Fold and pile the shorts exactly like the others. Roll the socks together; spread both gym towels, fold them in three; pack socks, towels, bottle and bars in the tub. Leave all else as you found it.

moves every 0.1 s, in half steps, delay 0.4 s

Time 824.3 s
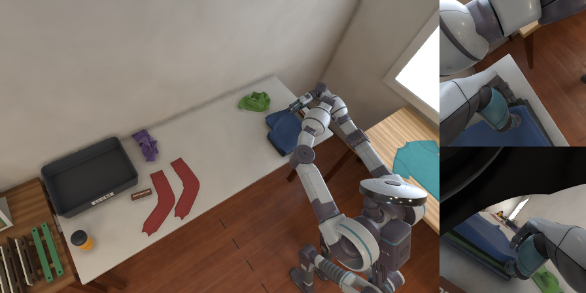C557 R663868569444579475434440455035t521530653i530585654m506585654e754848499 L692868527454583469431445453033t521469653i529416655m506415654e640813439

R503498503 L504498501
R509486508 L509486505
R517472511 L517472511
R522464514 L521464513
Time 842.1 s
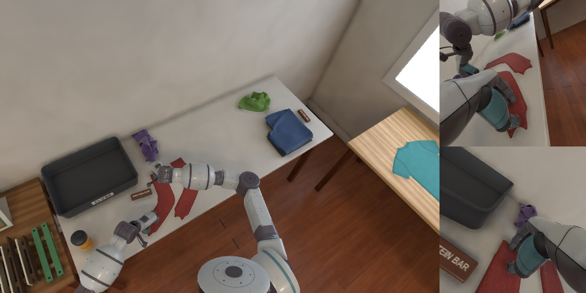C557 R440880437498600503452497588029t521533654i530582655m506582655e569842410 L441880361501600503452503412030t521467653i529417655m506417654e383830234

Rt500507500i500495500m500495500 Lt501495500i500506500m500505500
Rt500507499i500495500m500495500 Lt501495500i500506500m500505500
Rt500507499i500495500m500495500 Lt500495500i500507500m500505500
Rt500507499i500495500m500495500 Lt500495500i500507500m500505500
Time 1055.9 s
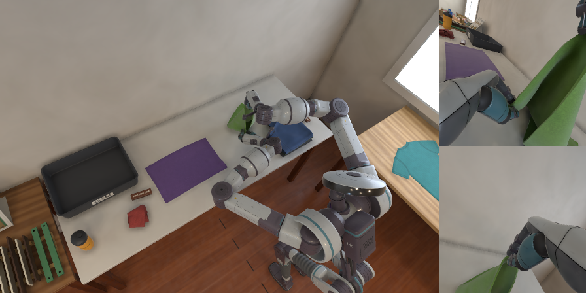C557 R569804524493588546486453587000t519544654i530562655m505564655e688786502 L573864514480555581597500524000t523453654i531433655m505438655e535845394

L498498499
hold
L498500499
hold
L498500499
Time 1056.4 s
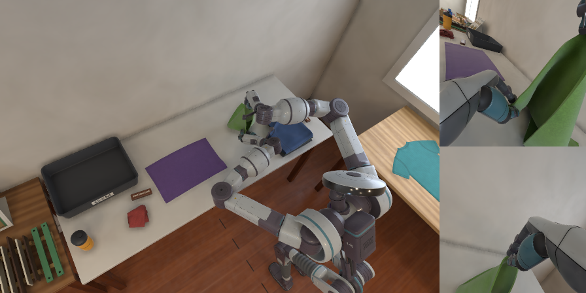C557 R569804524493588546486453587000t519544654i530562655m505564655e688786502 L572864514480555581597500524000t524453654i533434655m505440654e535845394

hold
hold
hold
hold
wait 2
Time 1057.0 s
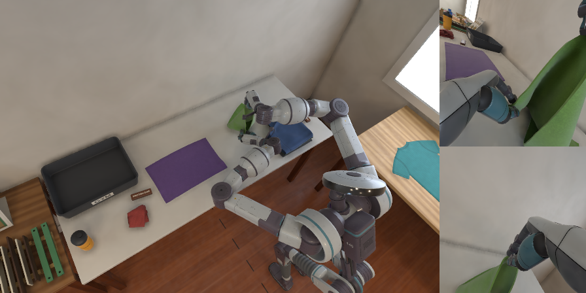C557 R569804524493588546486453587000t519544654i530562655m505564655e688786502 L572863513480555581597500524000t524453654i533434655m505440654e535845394

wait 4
R501492508 L490492502497504503500
R503484515503496500500 L482482503496506507500
R503478521503494500500 L475474505497508510500
R503478521503492503500 L476474506495510512500
R503478524503492503500 L474470506494510513500e483466483
R504478527503490503500 L471466507494510513500e483462483
R504474529503490503500 L467464508494512513500e483462480
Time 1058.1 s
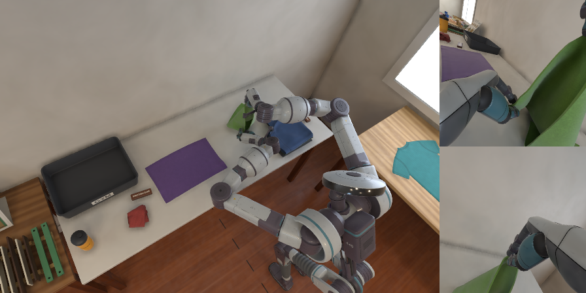C557 R569802526492588547484452586000t519544654i530562655m505564655e689785502 L569861514480555581598504521000t524453654i533434655m505440654e534843392

R505474531503490503500 L465462510493512515500e483462480
R505472531505490504500 L462458510491512516500
R505472534506490502500 L462454510491514516500
R504472535506488502500 L460450510493516518500
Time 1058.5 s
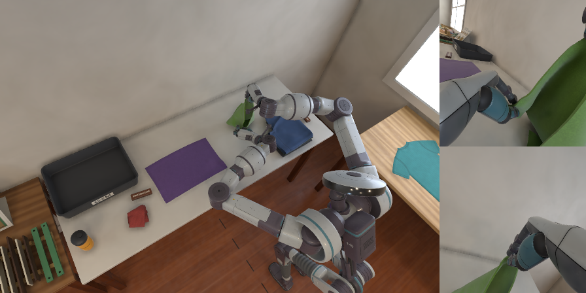C557 R569797532488587548480450584000t519544654i530562655m505564655e693784503 L563854515481557580598514513000t524453654i533434655m505440654e530836389

R503472534505488504500 L461448512493516518500e484454473
R504474535505488504500 L460444513492516519500
R504474535505488504500e529496503 L460442513490516521500
R503474537505486504500 L457440513490516521500
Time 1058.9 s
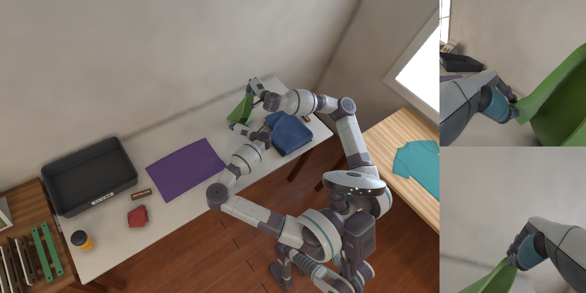C557 R570791539483585550474447581000t519544654i530562655m505564655e699784505 L556845518481560578596526503000t524453654i533434655m505440654e527829384

R503472537505486504500 L456438515492516519500
R501476535505486504500 L459436517492518519500e489456472
R501478535506486502500 L458434519490518521500e494452479
R501478535506486502500 L459432517490516521500e496454480
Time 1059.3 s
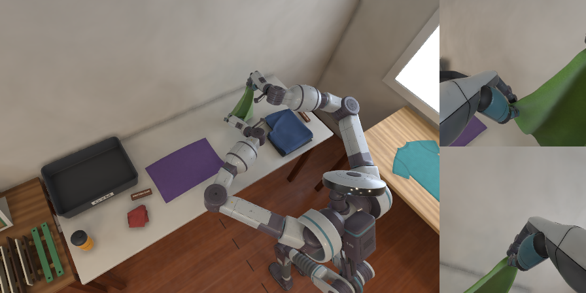C557 R570786547477583551468444577000t519544654i530562655m505564655e704784505 L547834520481562576591540490000t524453654i533434655m505440654e524819379

R500476534506486505500 L460432519492516522500e496462480
R498482533506486505500 L462432520492518522500e497462482
R497482534505488504500 L462432520490518521500e500460487
R497482531505488504500e506502502 L463432521492516519500e502458491
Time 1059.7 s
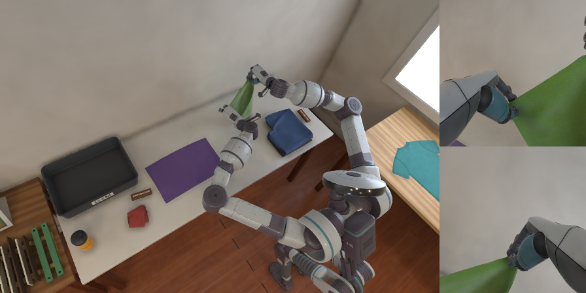C557 R570780554470581551462441571000t519544654i530562655m505563655e708785506 L538820524481565573582552475000t525453654i533433655m505441654e522810374

R497484529505488504500e509506502 L466434521492516519500e502460494
R497484529506488502500e509506502 L468434522492516519500e507464495
R495484530506488502500e506506502 L469434521492516519500e510458501
R494488526505488504500e504504501 L470438519493514518500
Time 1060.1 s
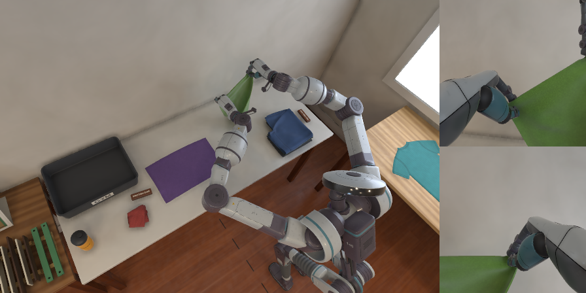C557 R569776561464578550457438565000t519544654i530562655m505563655e711786507 L530806528480567571569561462000t525453654i533433656m505441653e522801371

R492490525505488504500e502504501 L472440521493514518500
R493488523505488504500e497508503 L475442520491514516500
R493488520503490503500e496508502 L477444520493512515500
R493490520503492503500e498500499 L479448519494512513500
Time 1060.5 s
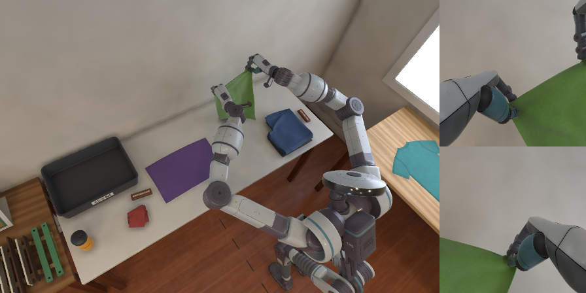C557 R567772567458576550452435559000t519544654i530562655m505563655e712786507 L523792533478569569555567450000t525453654i533433656m505442653e523792371

R493490518504492501500e498502499 L480452520494512513500
R493492518504492501500e494506500 L482456518494510513500
R494494516503492503500e497502500 L484458515495508512500
R494494516503494503500 L487464515497508510500
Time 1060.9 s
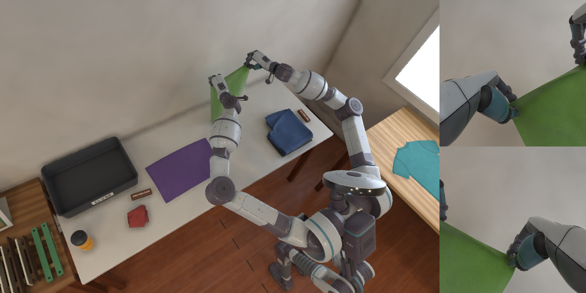C557 R565770571452574548449432553000t519544654i530562655m505563655e711787507 L518780537476570567542570442000t525453654i533433656m505442653e526783373

R495494512503496503500 L488466511497508510500
R496500507 L490482505
hold
L497502500
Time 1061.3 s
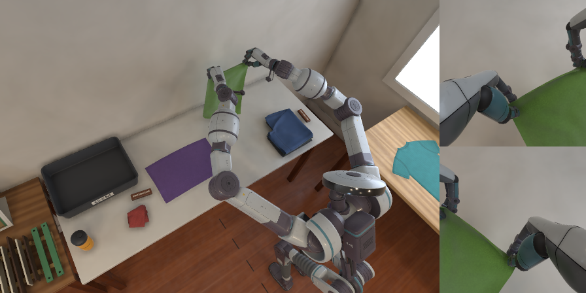C557 R563768574448572547447430548000t519544654i530562655m505563655e710788507 L515770541474571566531571436000t525453654i533433656m505442653e530776376

hold
hold
hold
hold
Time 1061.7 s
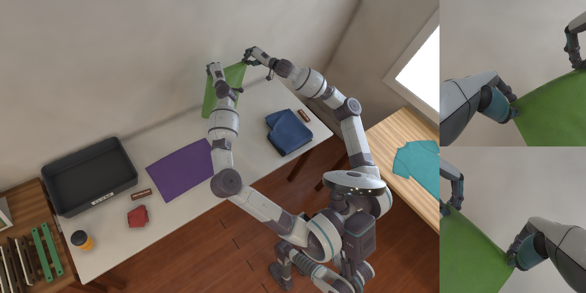C557 R562767575447571547447429547000t519544654i530562655m505563655e709788507 L514767542474571566526571434000t525453654i533433656m505442653e532773378

R493508515501500498500 L487512515500500500500
R481516528 L478518529502500501500
R473522538502500501500 L472524536
R472524539 L469522536503500500500
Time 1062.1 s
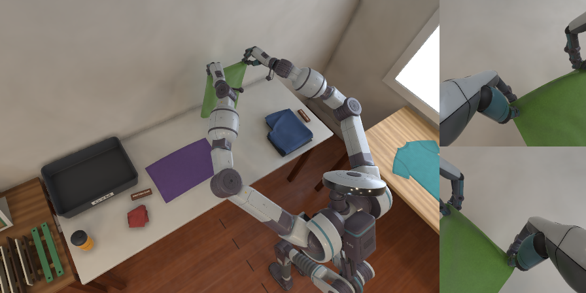C557 R562767575447571547447429547000t519544654i530562655m505563655e709788507 L514766542474570566526571435000t525453654i533433656m505442653e532773378

R474520536503500503500 L473520535e512514532
R478518531 L477518530504500501500e511512533
R489524519 L486522520e504516517
R496528507 L492530506
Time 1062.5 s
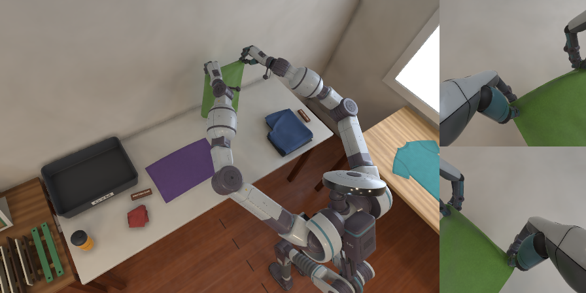C557 R558770581446570547447428546000t519544654i530562655m505563655e705789507 L509769548473570566526572435000t525453654i533433656m505442653e533775382

R502534501e510516506 L497534500
R503534500e513516503 L500532497
R509532489 L506532487498498499500
R517530477498500499500 L515532476
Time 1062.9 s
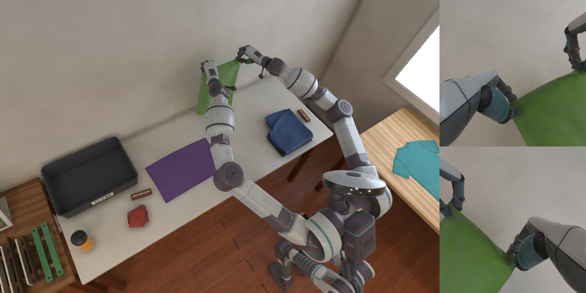C557 R554774586445569548448427545000t519544654i530562655m505563655e698791506 L506773553473568568525573436000t525453654i533433656m505442653e535778388

R522526471 L518528470498500499500
R523528470497500497500 L519528469497500497500
R520530470497500495500 L519528469e483502470
R522532471 L519530469496500499500e485500469
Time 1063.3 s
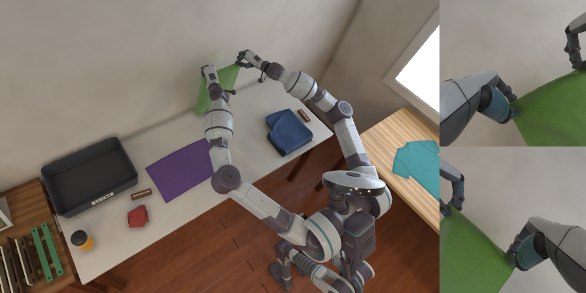C557 R555781585445569548448427545000t519544654i530562655m505563655e701795508 L506780552473569567526573436000t525453654i533433656m505442653e533782387

R524538465497500497500 L523536464496500499500
R529548459497502497500e544522506 L525548458494500498500
R529550457495502496500 L528552455
R531552455497500495500 L529550454497500497500
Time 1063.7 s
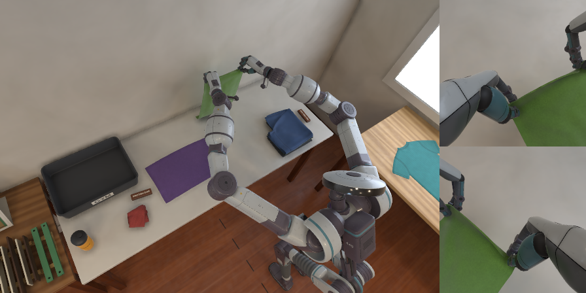C557 R559786578446570547447429546000t519544654i530562655m505563655e708799509 L511786546473570566526572435000t525453654i533433656m505442653e529785380

R532550456 L529550454497500497500
R531550455497500497500 L528550455494502498500e484514460
R532552456495500496500 L528552455e486512461
R532552456 L529548454497500497500
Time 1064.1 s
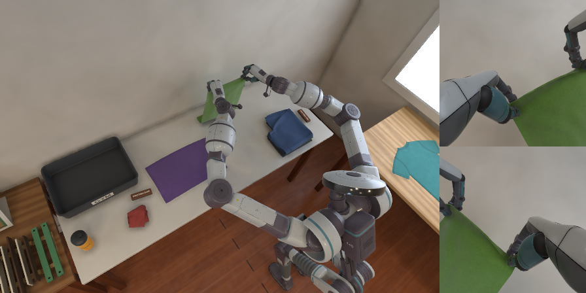C557 R565796570448572546446431548000t519544654i530562655m505563655e717803511 L517796537474572565527570434000t525453654i533433656m505442653e525789372

R531550455497500495500e538516498 L529552454495500496500
R529552457e538518498 L528552455494500498500
R531550455495500496500e534518497 L528550455
R532554456e537522497 L531552455496500499500
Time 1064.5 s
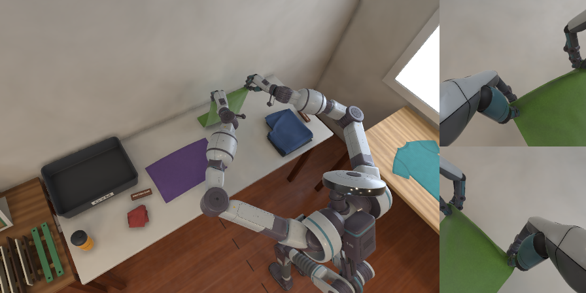C557 R572806560449573545445432548000t519544654i530562655m505563655e726809511 L523806528475573563527568432000t525453654i533433656m505442653e521794364

R532548456498500496500 L529550454
R532554456497500495500 L529552454494500498500
R529550457 L528550455e493514468
R532552456497502497500 L529554457497500497500
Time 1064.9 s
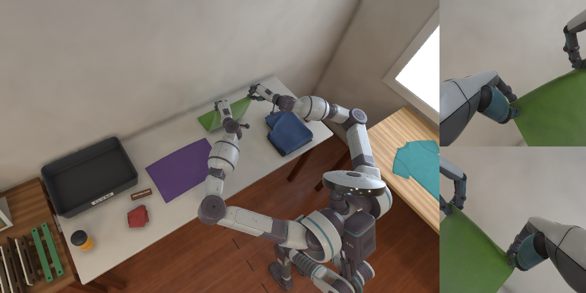C557 R578816551450575543443434550000t519544654i530562655m505563655e733814511 L529816518475575562528566431000t525453654i533433656m505442653e518799356

R531554455498500496500 L529552454497500497500
R531556455498500496500e526520494 L529554454
R531554455497500497500e529516493 L528554455496500499500
R531552455495500496500 L529554454496500499500
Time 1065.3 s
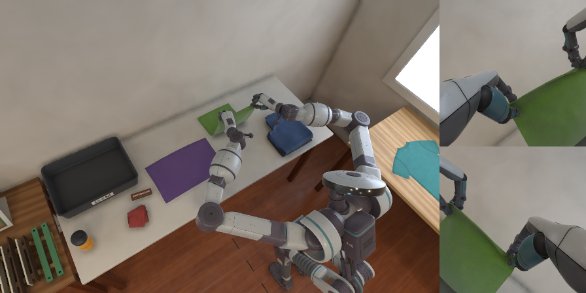C557 R584826543451576542442436550000t519544654i530562655m505563655e740819510 L535826510476576560528565429000t525453654i533433656m505442653e516804350

R532552456 L529552454496500499500e496516471
R531552455498500496500 L531552455497500497500e498514475
R532554456498502496500 L531552455497500497500
R532554456 L529554454496500499500
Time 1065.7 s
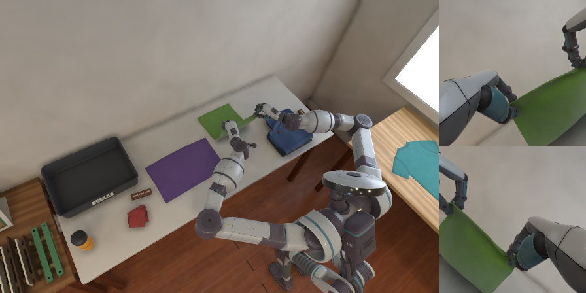C557 R591838532452578541441437551000t519544654i530562655m505563655e747824509 L542838499477578558529563428000t525453654i533433656m505442653e515809343

R531554455497500497500 L528554455496500499500
R531554455497500497500e523518491 L528552455497500497500
R531552455498500496500 L529552454497500497500
R531550455498500496500 L529552457496500499500e500516482
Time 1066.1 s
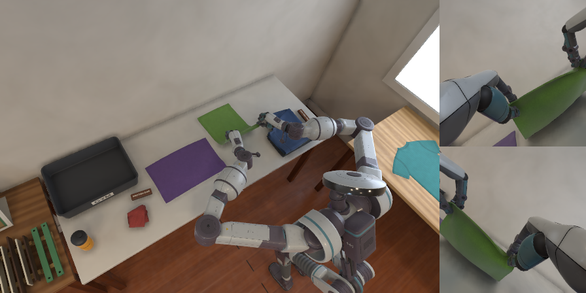C557 R597849522454579540440439552000t519544654i530562655m505563655e752829507 L549849489477579557529561427000t525453654i533433656m505442653e515813338

R527544462 L524544463e500512484
R522536471 L522534469e500514484
R519532474 L519532472e500516484
R518530473 L516532472e502514488
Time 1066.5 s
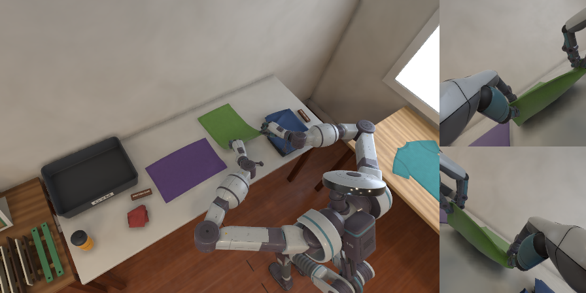C557 R603860513455580539439440553000t519544654i530562655m505563654e757834505 L555860480478580556530560425000t525453654i533433656m505442653e514819332

R519530472 L516532472e502514488
R519530474 L518530473
R519530474 L518528473
R518528476 L516528475
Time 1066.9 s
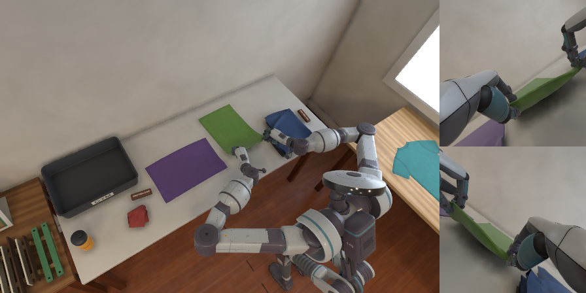C557 R608867507456581539439441553000t519544654i530562655m505563654e760838503 L559866474478581555530559425000t525453654i533433656m505442653e515822329

R511518483 L510518482
L502508494
R500502500
hold
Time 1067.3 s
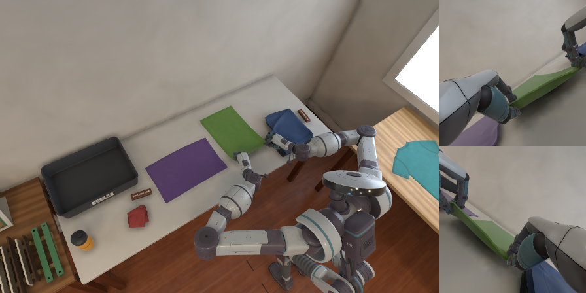C557 R612873501456581539439441553000t519544654i530562655m505563654e763841502 L563873468478581555530559425000t525453654i533433656m505442653e515825327

hold
hold
hold
hold
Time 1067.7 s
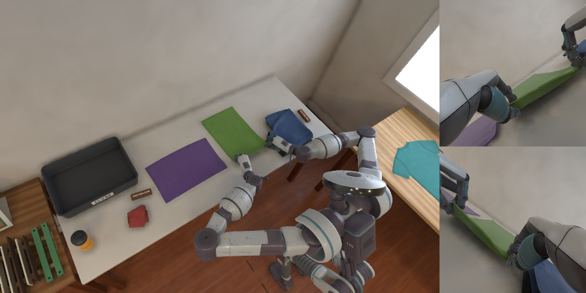C557 R613875499456581539439441553000t519544654i530562655m505563654e764843501 L564875466478581555530559425000t525453654i533433656m505442653e515827326

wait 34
R503504497 L501504496
R504510495 L502508494
R505512494 L504510493
R504512493 L505510494
R504510493 L505510494
R504510493e500500500 L504510493
hold
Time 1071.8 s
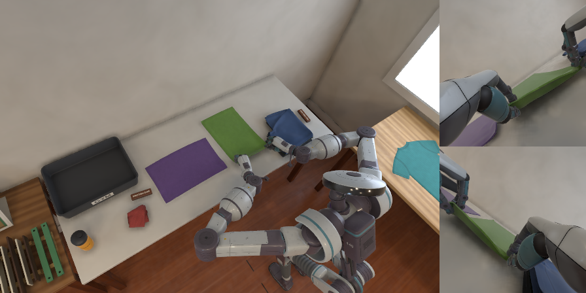C557 R613876498456581539439441553000t519544654i530562655m505563654e764844501 L564876466478581554530559425000t525453654i533433656m505443653e515827325

hold
hold
hold
Ri499481492
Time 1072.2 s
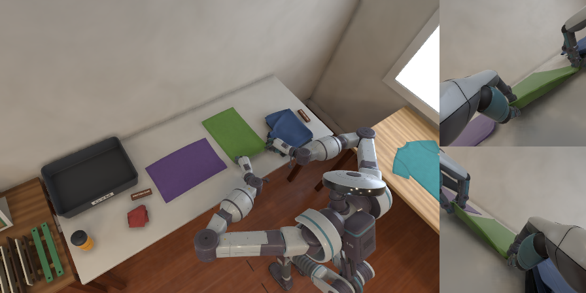C557 R614878497456581539439441553000t519544654i530562655m505563654e764845500 L565878465478581554530559425000t525453654i533433656m505443653e515829325

R501500498t505524491i499488495m501496497 L501498498t498479492i496513494m501500499
R501498498t503505497i500505500m500509499 L501496498t497497497i498497498m500488501
R501496498t503490499i501520500m500519501 L500496497t496514499i498486500m500475502
R501496498t503487499i501523501m500514500 L500496497t497518500i499484500m500477502
R503496497t502486500i501520499m500514500 L500496497t498518501i499485500m500483501
R503496497t500492500i500510499m500506500 L501496498t500507500i499493499m500493500
R504498498t500494500i500503499 L503498497i500498500m500498500e500492503
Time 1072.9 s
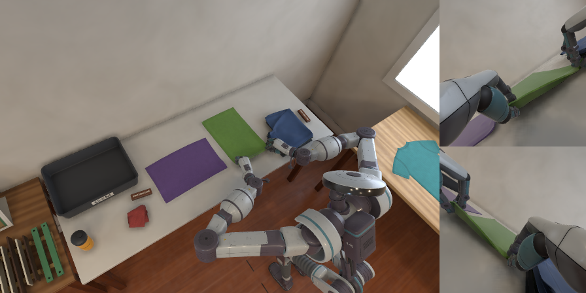C557 R614878496456581539439441553001t518543654i529562654m506566654e764844500 L566878464478581554530559425000t524452653i531431655m506439653e515829325

R508498494498502499500 L505498488498500499500
R515496486495502496500t500496501i500499500 L507496480497500497500
R520494480494500492500 L509494474493500496500
R523492480492500491500 L512490471488500495500
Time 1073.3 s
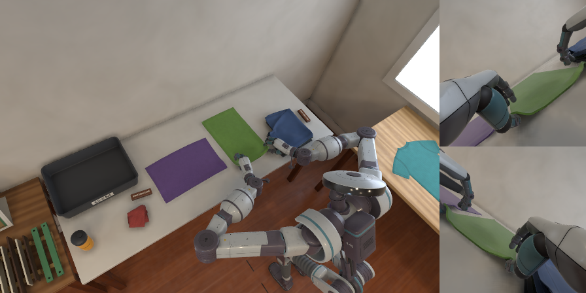C557 R615877496456581539439441553032t522533653i530585655m505585654e765844500 L566877463478581554530559425035t521470653i530414655m506415655e515828324

R521484484489500488500t500501500 L510484477482500493500
R516476487485500484500t500502500e497456510 L507476482480500493500
R505458494484500481500t500503500 L502460491478500492500
R500450500484500481500 L498450499478500492500e500446516
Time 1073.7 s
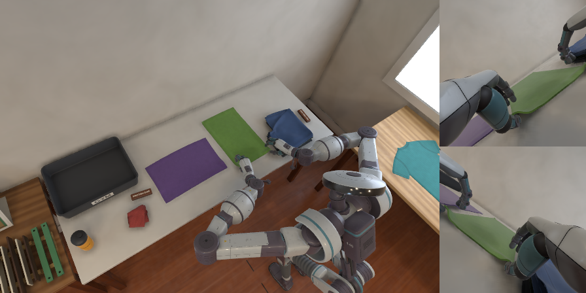C557 R618877493458583537437445555037t522528653i530585654m505585655e766843500 L567876460479583552531556423035t522470653i530414655m506415654e515826321

R499464502 L499464502485500495500
R500486500495500496500 L502486501
L502500501498500499500
hold
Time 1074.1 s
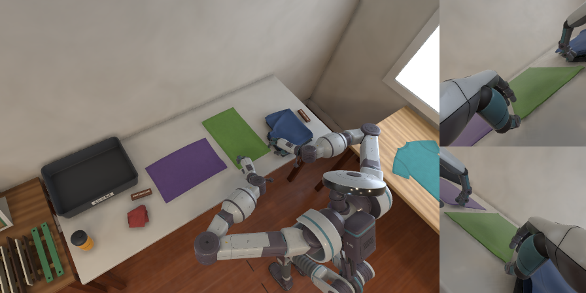C557 R621872490468590529432457560035t522530653i530585654m505585655e766835502 L569871455484590541533544417034t522470653i530414655m506415654e515820320

L500500500
R497498503 L499496502
R486482517497500497500 L490480518496500499500
R471464533495500493500 L480464536491500498500
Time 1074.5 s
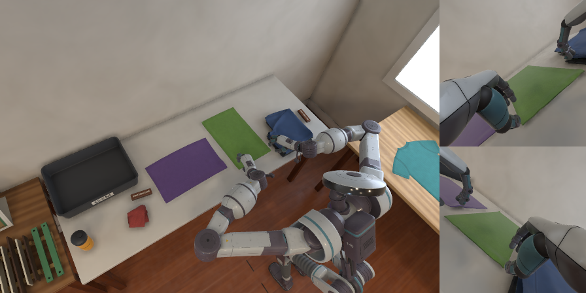C557 R622867490472593524430463561034t522531653i530585654m505585655e764831503 L569867455486593535534537414034t522470653i530414655m506415654e515815322

R464456543492500491500e460464516 L474458546490500497500
R464456543492500491500e463462516 L471458546488500495500
R465456541494500492500e467466514 L472454545490500497500
R466458542492500494500e464470511 L474456543491500495500
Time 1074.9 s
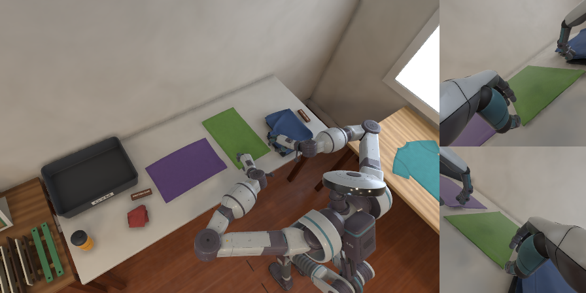C557 R620866491473593524430464562034t522531654i530585654m505585655e763830504 L568865456487593534535536414034t522470653i530414655m506415654e515814323

R464466548492500494500 L468466549493500496500
R462476557495500493500 L462476557493500496500e503478542
R459482560497500495500 L461482561493500496500e505476546
R461482561495500496500 L461482561493500499500
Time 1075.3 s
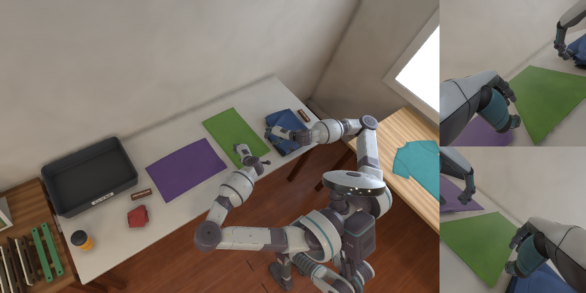C557 R614858499479596519428471563034t522531653i530585654m505585655e755823507 L563857465489596527535529411034t522470653i530414655m506415654e515807330

R462482560495500496500 L461482558493500499500
R462484560495500493500 L462484557494498498500
R459484560497500495500e452484507 L461484558494498498500e508484549
R462484554495502496500e461482506 L463486555494500498500e508482549
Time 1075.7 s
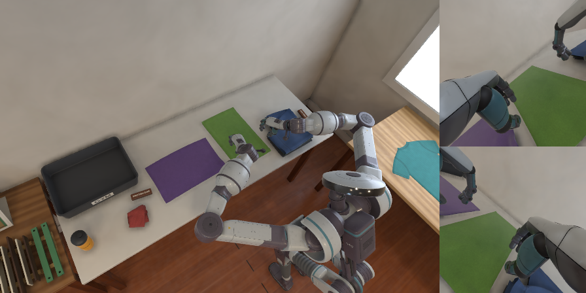C557 R605851511484598514426479564034t522531654i530585654m505585655e746819509 L555850477493598520536521409034t522470653i530414655m506415654e515802339

R479490534 L477488536
R494496513500500500500 L492494512500500500500
hold
L503498497
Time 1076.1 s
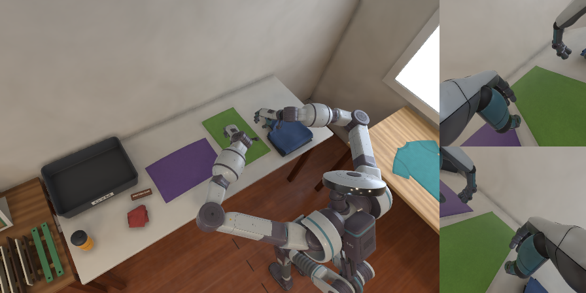C557 R596847523489599510425485565034t522531653i530585654m505585655e737816511 L547847489494599514537515408034t522470653i530414655m506415654e517799350

hold
hold
L499502502
R500502500
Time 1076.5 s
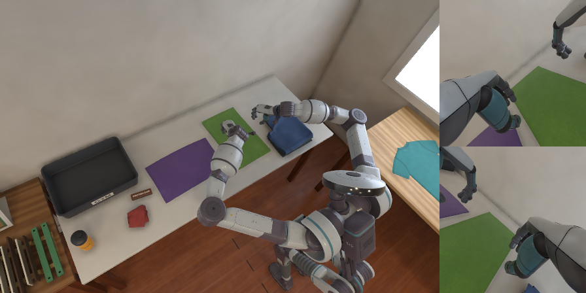C557 R594846528490599508425487565034t522531653i530585654m505585655e733815511 L544845494495599513537514408034t522470653i530414655m506415654e518798354

R500502500 L500500500
hold
hold
R481512528498502499500 L484512528498500499500
